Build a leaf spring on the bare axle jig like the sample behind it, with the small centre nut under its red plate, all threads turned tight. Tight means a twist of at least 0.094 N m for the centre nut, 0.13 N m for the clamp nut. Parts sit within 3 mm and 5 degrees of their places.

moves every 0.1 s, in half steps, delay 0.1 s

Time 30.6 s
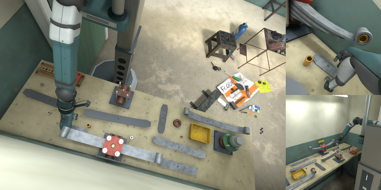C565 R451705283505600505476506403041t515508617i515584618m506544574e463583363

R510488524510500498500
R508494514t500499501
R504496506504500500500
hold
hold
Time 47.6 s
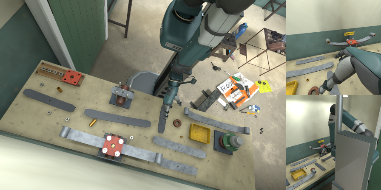C565 R580674302546573449425501434072t515487623i515605624m506543574e576549348

R496596500
R496608502500502500500
R496606502
R496582502
R496556502
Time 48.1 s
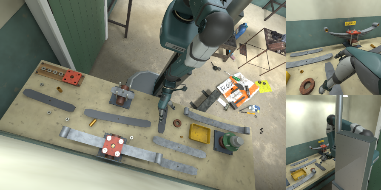C565 R580697301546573449425501434072t515487623i515605624m506543574e575573338

R498526502
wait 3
R500500500
hold
R500500500
hold
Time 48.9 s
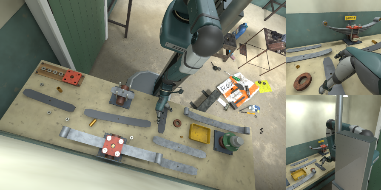C565 R580705302546573449425501434072t515487623i515605624m506543574e574581336

hold
R500500500498500500500
hold
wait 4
R500514496502498502500
R502526492504496504500
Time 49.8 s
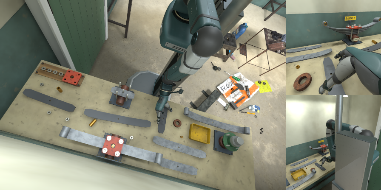C565 R580705302545572448425500434072t515487623i515605624m506543574e574582336

R502532492504496504500
R502528496
R500524500502498502500
R500520500504496506500
R500510498510490512500
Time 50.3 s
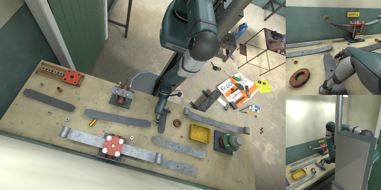C565 R580712300545575451426500432072t515487623i515605624m506543574e574587335

R502500496518484518500
R502496496520478524500
R502496496520474524500
R502496496518474524500
R504496494516472524500
